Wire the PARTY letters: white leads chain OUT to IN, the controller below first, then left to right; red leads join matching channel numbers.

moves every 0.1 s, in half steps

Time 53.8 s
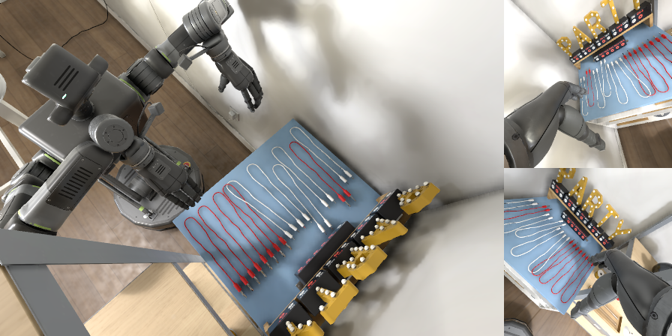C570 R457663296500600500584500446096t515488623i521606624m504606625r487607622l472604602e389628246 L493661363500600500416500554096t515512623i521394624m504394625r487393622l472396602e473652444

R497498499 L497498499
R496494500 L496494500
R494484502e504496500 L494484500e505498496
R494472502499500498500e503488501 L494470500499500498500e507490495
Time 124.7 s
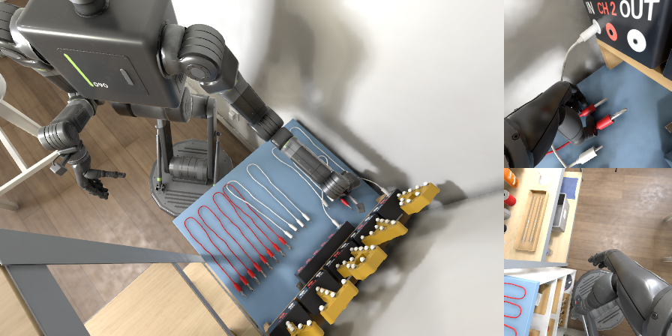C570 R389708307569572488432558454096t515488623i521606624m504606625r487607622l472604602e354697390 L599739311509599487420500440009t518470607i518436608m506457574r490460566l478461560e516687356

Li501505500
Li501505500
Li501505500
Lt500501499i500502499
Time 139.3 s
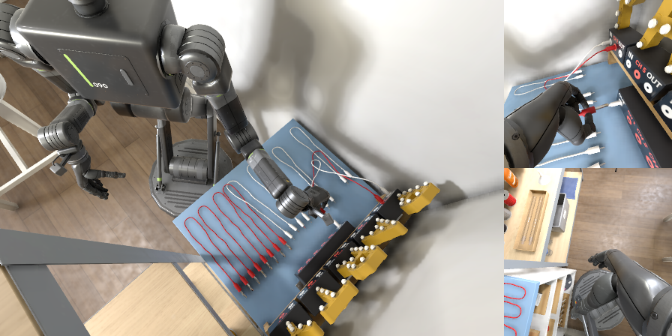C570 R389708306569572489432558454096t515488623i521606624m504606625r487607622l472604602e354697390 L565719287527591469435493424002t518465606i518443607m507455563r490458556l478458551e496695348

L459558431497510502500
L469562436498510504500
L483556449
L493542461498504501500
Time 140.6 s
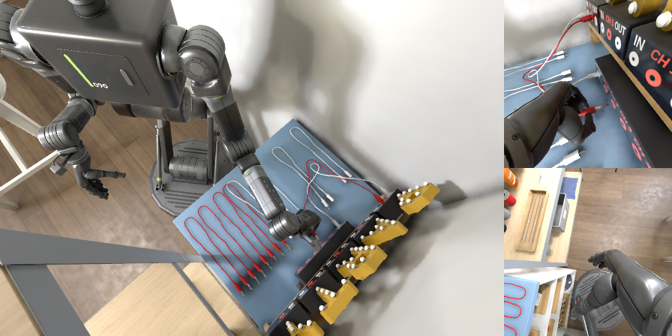C570 R389708306569572488432558454096t515488623i521606624m504606625r487607622l472604602e354697390 L561734271524591466432491428002t518465606i518443607m507455563r490458556l478458551e494694339

L507498486
L507498488
L505498489
L503498493
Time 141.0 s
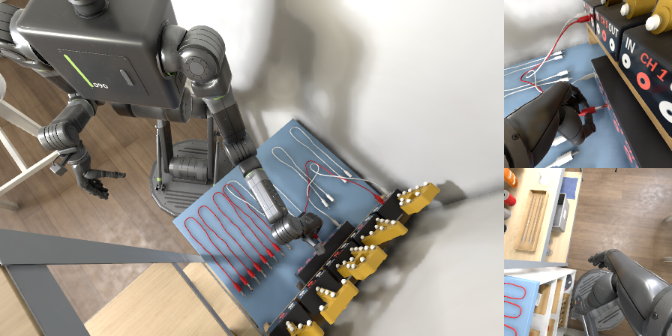C570 R389708306569572489432558454096t515488623i521606624m504606625r487607622l472604602e354697390 L563735269524591466432491427002t517465606i518443607m507455563r490458556l478458551e495693336

hold
hold
hold
L502498496t503481489i504517488m500500501r500499500
L506498491t504473481i506525480l501500501
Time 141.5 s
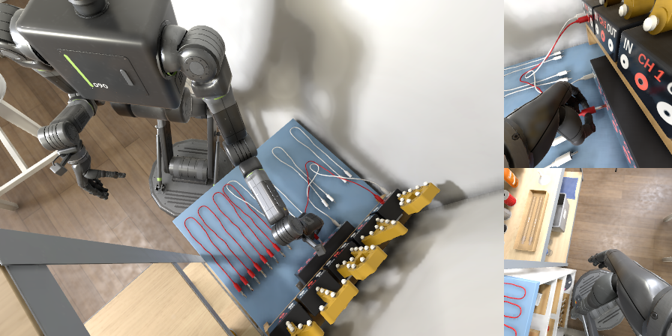C570 R389708306569572489432558454096t515488623i521606624m504606625r487607622l472604602e354697390 L563735269524591466432491427001t517465606i518443607m507455563r490458556l478458551e495692335

L509498489t505472480i507525479
L509498489t505471478i507526478m500500499
L511496488l500500499
L513494484t506471479i507527478
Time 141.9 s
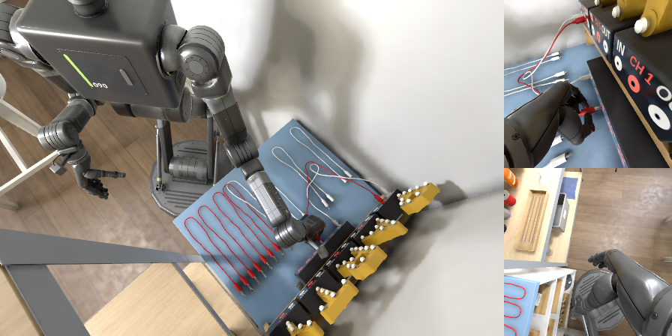C570 R389708307569572488432558454096t515488623i521606624m504606625r487607622l472604602e354697390 L565735267524591466432491427000t517464606i518442607m507455563r490457556l478458551e496691333

L515496483
L512496482
L515496480
L518496476
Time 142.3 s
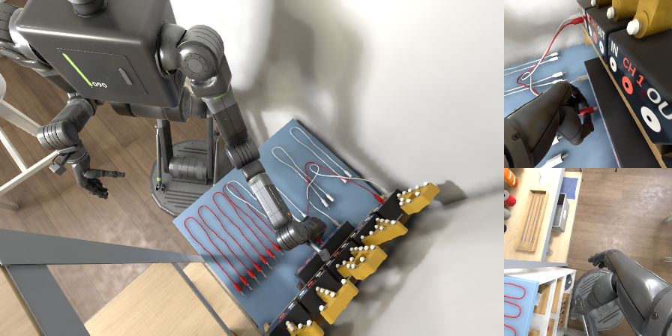C570 R389708307569572488432558454096t515488623i521606624m504606625r487607622l472604602e354697390 L566735266524591467433491426000t515463605i518442607m507455563r490457556l478458551e498690331

L519494475499500498500
L518496476
L516498480
hold
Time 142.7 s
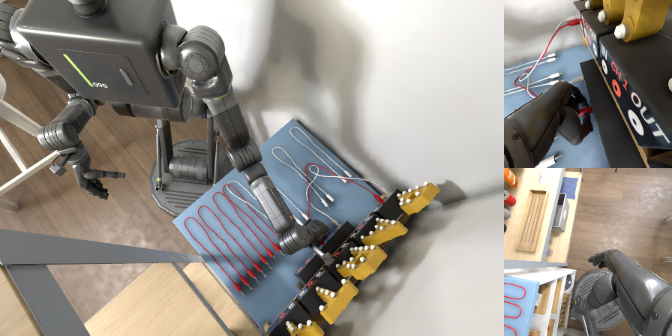C570 R389708306569572489432558454096t515488623i521606624m504606625r487607622l472604602e354697390 L568735264524591467433491426000t514463605i518441607m507455563r490457556l478458551e499689328

hold
L499498498
L493498504
L493498504
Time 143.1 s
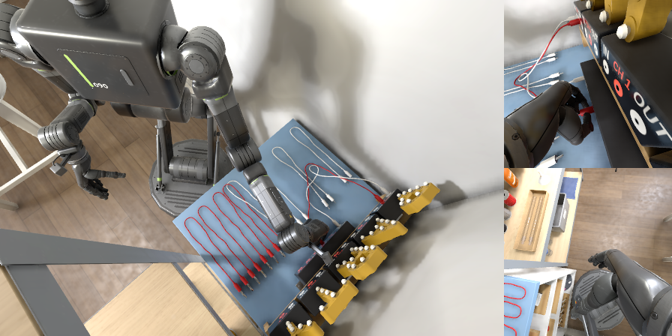C570 R389708306569572489432558454096t515488623i521606624m504606625r487607622l472604602e355697390 L567735264525591466433491427000t515463605i518442608m507455563r490457556l478458551e498689329

hold
Lt507473479
L494498502
hold
L498496501
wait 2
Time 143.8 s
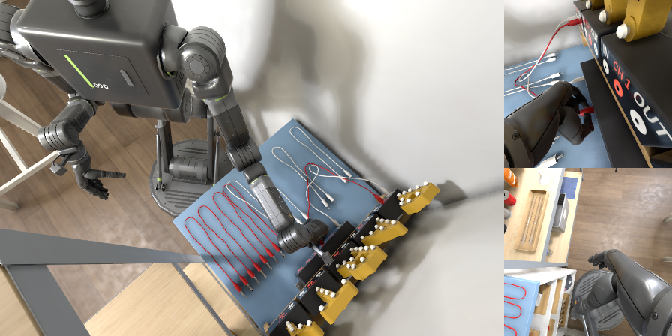C570 R389708306569572489432558454096t515488623i521606624m504606625r487607622l472604602e354697390 L567735264524591467433491427000t515463605i518442608m507455563r490457556l478458551e498689329

hold
Lt504482488i504519488
Lt501497498i501504498
Lt500501500i500499500
Lt500501500
L497500499t500502500i499498500
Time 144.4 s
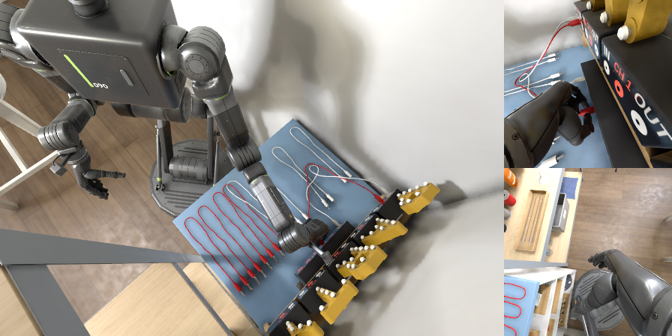C570 R389708306569572489432558454096t515488623i521606624m504606625r487607622l472604602e354697390 L567734264524591466433491427003t515465606i518440608m507455563r490457556l478458551e498689330

Lt500502499
Lt500504500i499497499
Lt500503500i500497499
Li500498499m500500501r500500501l500500501
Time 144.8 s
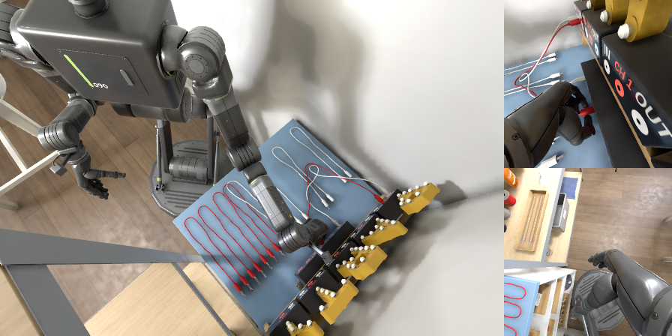C570 R389708306569572489432558454096t515488623i521606624m504606625r487607622l472604602e354697390 L567735264524591466433491427008t515469606i518437607m507455563r490457556l478458551e498689329

Lt501500500m500501505r500502503l500502504
Lt502500501m500502507r500501503l500501503
Li500501501m500502508r500502506l501502505
L496494501m499500506r500501504l501500503
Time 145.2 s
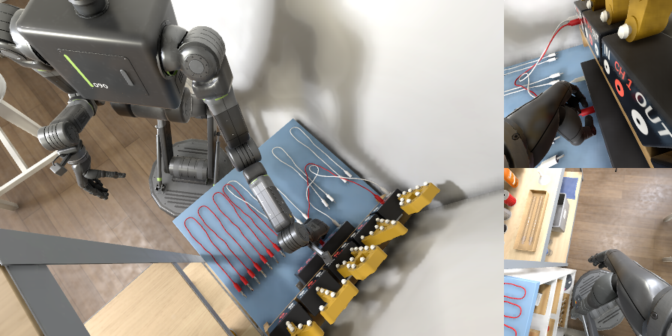C570 R389708306569572489432558454096t515488623i521606624m504606625r487607622l472604602e354697390 L567735264524591466433491427007t516469606i518437607m507457570r490459560l478460554e498689330

L493486504t501500500m499500504r500500504l500500503
L488476515r500500502l500500502
L486462529500496500500r500500502
L482450546502490499500m500499501r500500502l501500501
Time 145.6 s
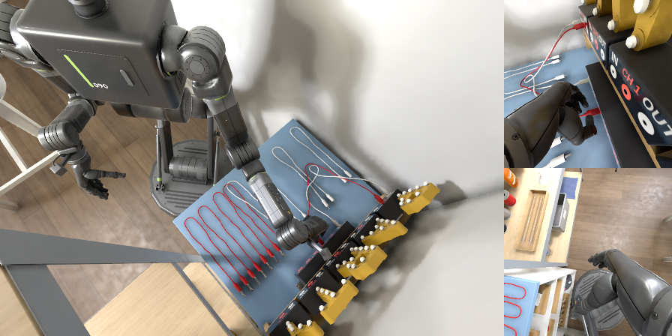C570 R389708306569572489432558454096t515488623i521606624m504606625r487607622l472604602e354697390 L566730267525591466433491426007t517469606i518437608m506457573r490459564l478460558e497691332

L481442568503484498500r500500502l501500501
L482446584503480498500r500501501
L490454596503478498500
L503466602503478498500l500501501e496514555
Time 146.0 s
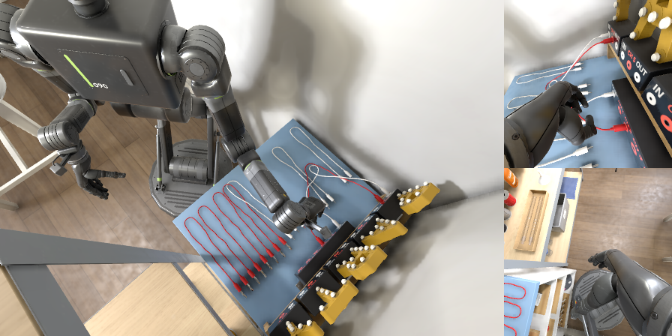C570 R389708306569572489432558454096t515488623i521606624m504606625r487607622l472604602e354697390 L563720284530591471443493418007t517469606i518437608m506456574r490460566l479460559e493695341

L521482604505478497500e505510557
L531492604505478497500e508508555
L536498604503478498500e506506552
L537500605503476498500e507504550
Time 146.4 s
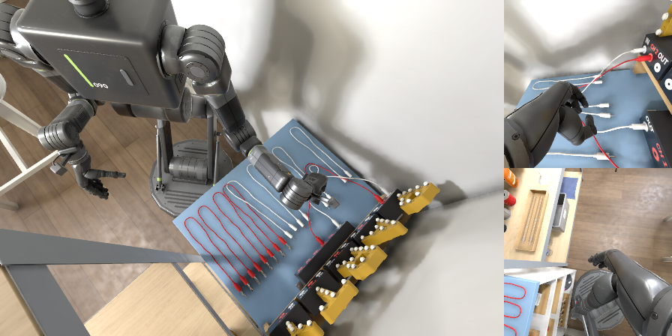C570 R389708307569572489432558454096t515488623i521606624m504606625r487607622l472604602e354697390 L569717306535591478456496410007t517469606i518437608m506456574r490460566l478461560e494696352

L537500603503478498500e507500546
L542502599505478497500e511498541
L552506593505480497500e516494535
L560514585503480498500e523492528
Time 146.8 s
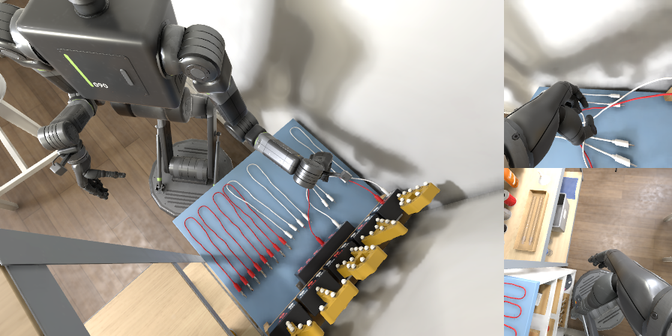C570 R389708306569572488432558454096t515488623i521606624m504606625r487607622l472604602e354697390 L578718327539591486471498404007t517469606i518437608m506456574r490460566l478461560e496696361

L559522574503482498500e526492521
L552532559503486498500
L535544534
L522550514
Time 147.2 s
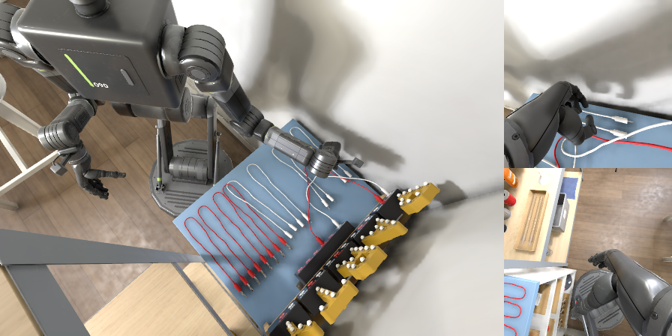C570 R389708307569572489432558454096t515488623i521606624m504606625r487607622l472604602e354697390 L589725339541591491480500402007t517469606i518437608m506456574r490460566l478461560e501695364

L509544503500498500500
L504530499
L502512499
hold
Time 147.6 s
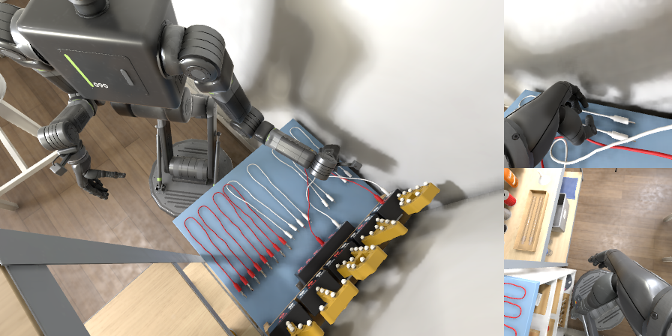C570 R389708306569572488432558454096t515488623i521606624m504606625r487607622l472604602e354697390 L591732340541591492480500402007t517469606i518437608m506456574r490460566l478461560e501695363

hold
L498512497t500501500i500499499
L498526494
L498528482500504500500i500499500
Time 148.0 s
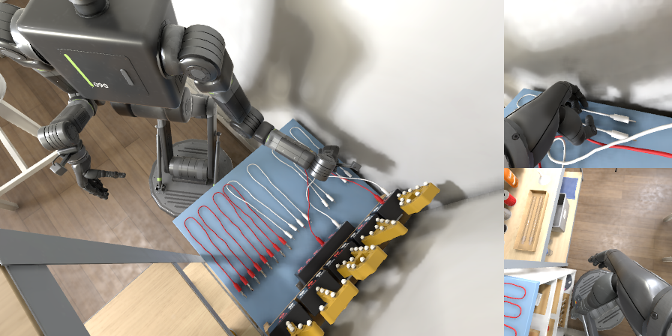C570 R389708307569572488432558454096t515488623i521606624m504606625r487607622l472604602e354697390 L591734340541591492480500402008t517470606i518437608m506456574r490460566l478461560e500695363

L500516471502506499500
L502508463502508499500
L505502461500510500500
L509500463500510500500
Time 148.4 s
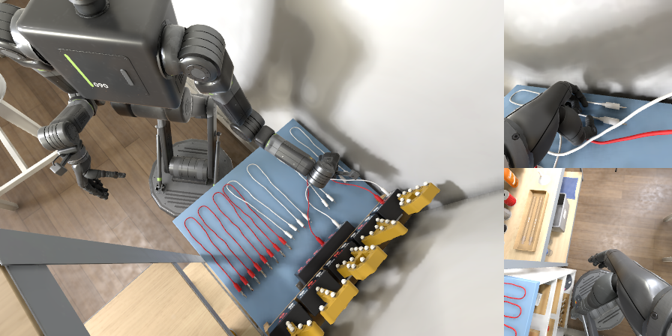C570 R389708306569572489432558454096t515488623i521606624m504606625r487607622l472604602e354697390 L592738333541591490475500403009t517470606i518436608m506456574r490460566l478461560e501695359

L513500469500508500500e518492491
L515500473499508498500
L515502476500508500500
L513500477500512500500
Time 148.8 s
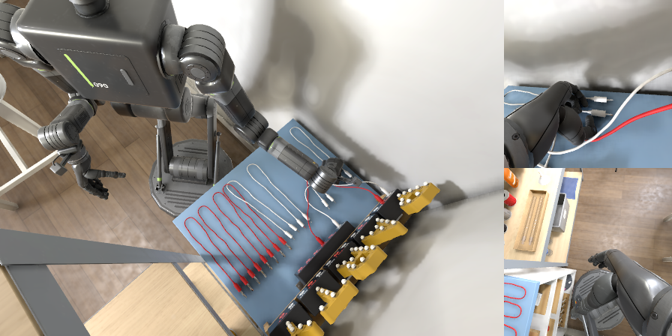C570 R389708306569572488432558454096t515488623i521606624m504606625r487607622l472604602e354697390 L595739328540591487470500405009t517470606i518436608m506456574r490460566l478461560e505693357

L509500477500516500500
L501500480500524500500
L494498484500530500500
L489496488499536498500
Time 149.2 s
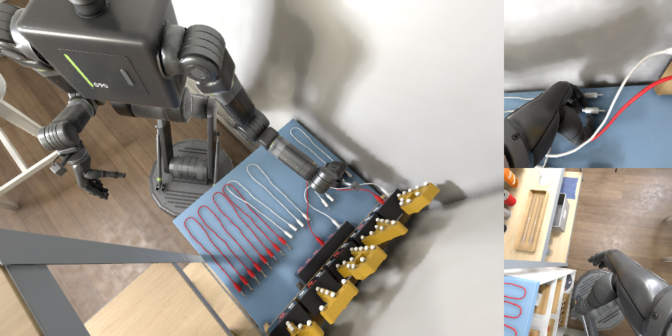C570 R389708306569572489432558454096t515488623i521606624m504606625r487607622l472604602e354697390 L596739323537591481455500411009t517470606i518436608m506456574r490460566l478461560e505693360

L487498487499538498500
L487498487500538500500
L488500489500536500500
L494500494500526500500e502494539
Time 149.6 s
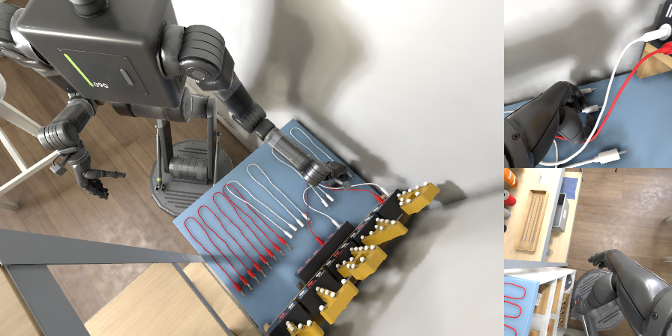C570 R389708307569572489432558454096t515488623i521606624m504606625r487607622l472604602e354697390 L593739321531591472433500426009t517470606i518436608m506456574r490460566l478461560e502694369

L500500500500516500500
L500500500500508500500
hold
L499500498
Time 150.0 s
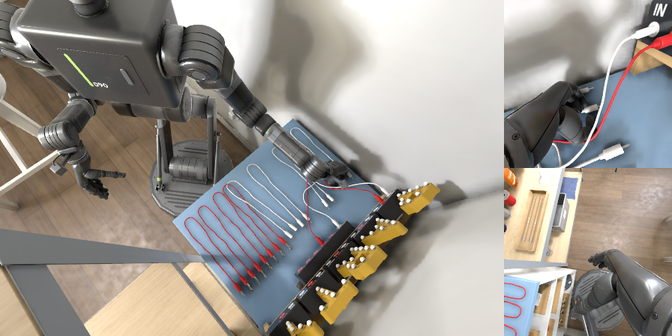C570 R389708306569572489432558454096t515488623i521606624m504606625r487607622l472604602e354697390 L593739321529591470428500431009t518470606i518436608m506456574r490460566l478461560e503693372

Li499500500
hold
L501500497500502500500
L504500495500506500500t500501501
L506500494500506500500
L504500495
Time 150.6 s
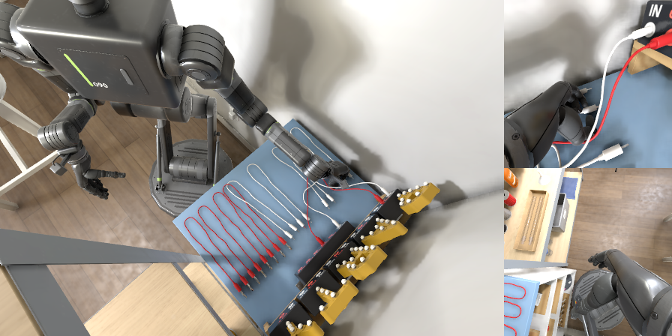C570 R389708307569572488432558454096t515488623i521606624m504606625r487607622l472604602e354697390 L594739320528591469426500433009t518470606i518436608m506456574r490460566l478461560e504692373

hold
hold
hold
hold
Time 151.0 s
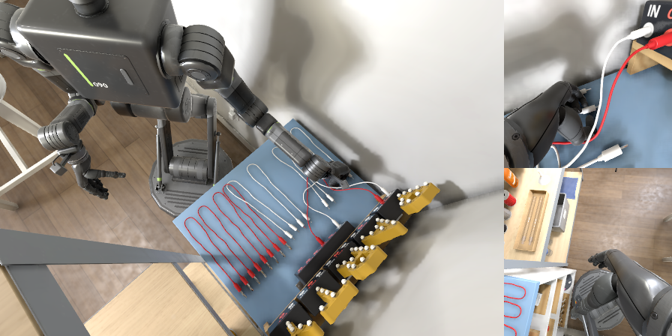C570 R389708307569572489432558454096t515488623i521606624m504606625r487607622l472604602e354697390 L594739320528591468425500434009t518470606i518436608m506456574r490460566l478461560e504692373

hold
Lt500495500i501505500
hold
Li501505500
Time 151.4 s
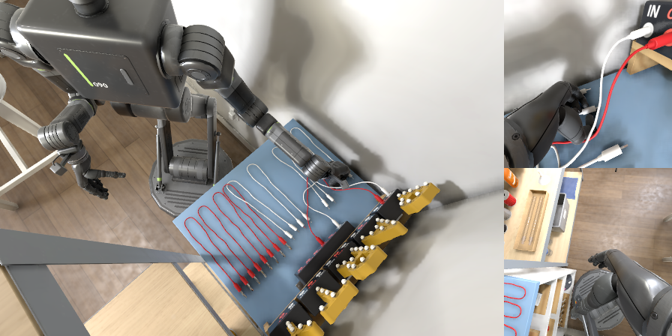C570 R389708306569572488432558454096t515488623i521606624m504606625r487607622l472604602e354697390 L594739320528591468425500434006t518468606i518438608m506456574r490460566l478461560e504692373

Li500505500
Li500505500
Lt500502500i500501500
Lt500496497i501506497m500500498r500499499l501499499
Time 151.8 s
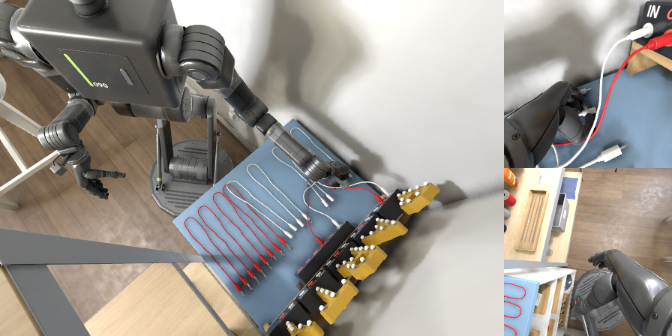C570 R389708307569572488432558454096t515488623i521606624m504606625r487607622l472604602e354697390 L594739320528591468425500434002t518466607i518443608m506456574r490460566l478461560e504692373

Lt501490495i502510494m500500497r500500497l501500497
Lt501487494i502512493m500500497l501500497
Lt501490495i502510495m500500497r500500497l501500497
Lt501489494i501511494m500500497r500500497l501499497
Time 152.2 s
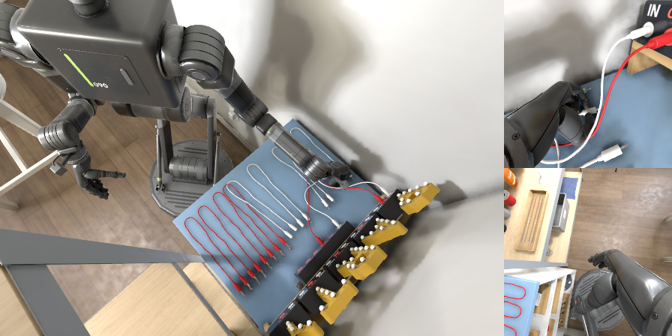C570 R389708306569572489432558454096t515488623i521606624m504606625r487607622l472604602e354697390 L594739320528591469425500433000t518465606i522444607m506456571r490460563l479461556e504692373

L499498498t501488494m500500497
Lt501490495i501510495m500500497r500500497l500500498
Lt501489494i501511494m500500497l500500498
Lt501488494i500512494m500500497r500499497l500500498
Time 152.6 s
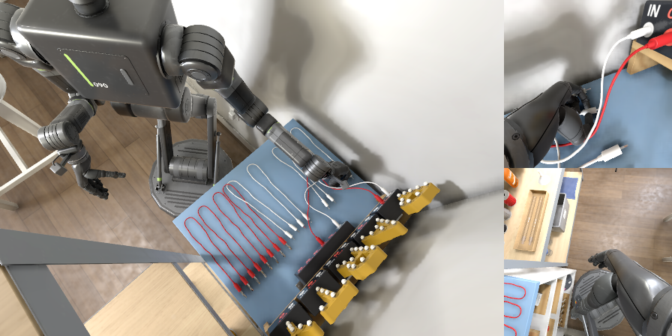C570 R389708306569572488432558454096t515488623i521606624m504606625r487607622l472604602e354697390 L594739320528591469425500433000t518465606i522444608m506456567r490460560l479460554e504692373

Lt501492496i498508496m500500497l500499498
Lm500500497r500499498
Lt501491495i498509495m500499498r500499498l500499499
Lt502489495i501510495l500499499
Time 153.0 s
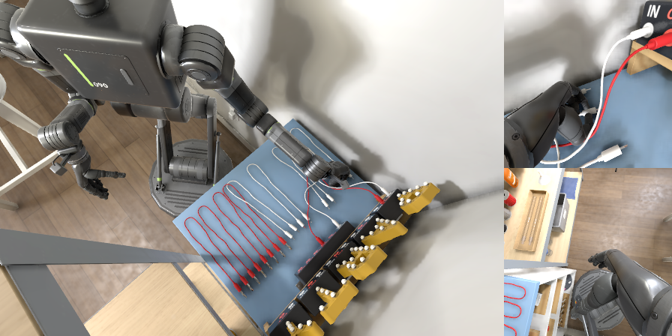C570 R389708307569572489432558454096t515488623i521606624m504606625r487607622l472604602e354697390 L594739320528591469425500433000t517465606i519444608m506456563r490459557l479459552e504692372

L497496502t502488494i502511494r499499499
L493488507t502487493i502512493r499498499
L488472518t501489494i499511494
L481454529500498500500t501492496i500507496
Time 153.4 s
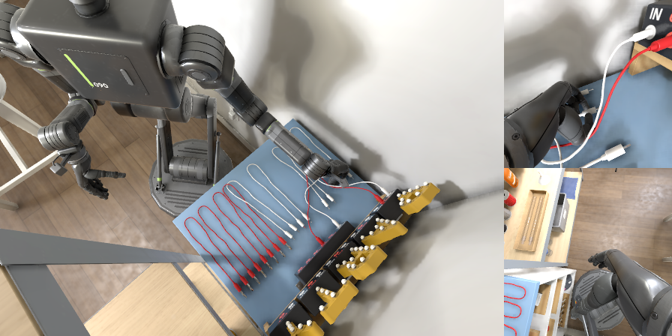C570 R389708306569572489432558454096t515488623i521606624m504606625r487607622l472604602e354697390 L594738321528591469425500433000t517465606i519445608m506455563r490458556l478459551e503692375

L478434539498496501500t501494497i501506497
L475418541498492504500e492494539
L481410525498490504500t501492496i501507496e507492522
L489412498498490504500t501491495i502509495
